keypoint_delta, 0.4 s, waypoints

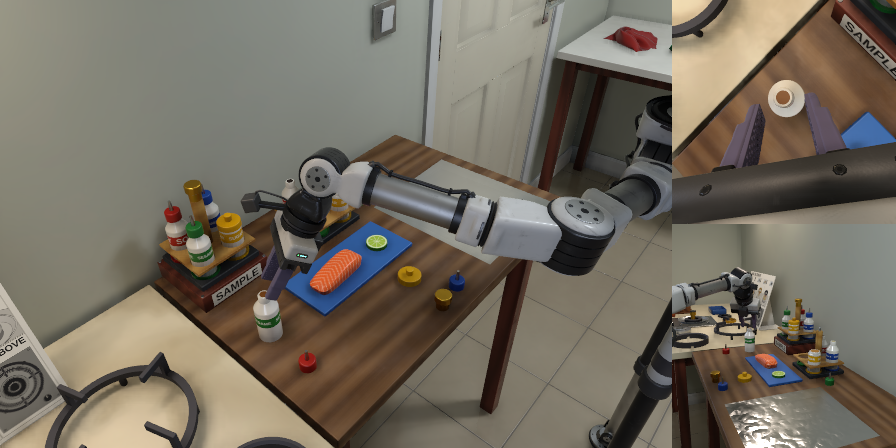R -141 612 629, -46 88 -13, -24 1 97, 39. Base. Camera 735, -3 62 79, 100 5 0

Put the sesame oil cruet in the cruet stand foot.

R488523497499500501499500501 B500500500
